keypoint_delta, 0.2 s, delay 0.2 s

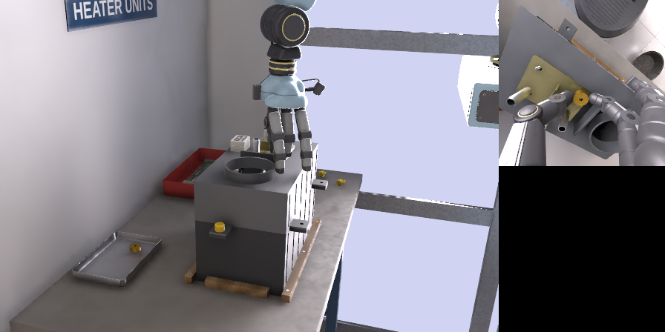R 74 385 1137, 0 100 1, 27 1 -96, 27, tips 0 -27 175, 30 96 175, 0 23 177, -30 96 175. Base. Camera 651, 1 35 94, 100 -2 0

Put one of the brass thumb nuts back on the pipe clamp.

R500499500493501516505501482t500491501i500527484m500509501r500527483 B500500500
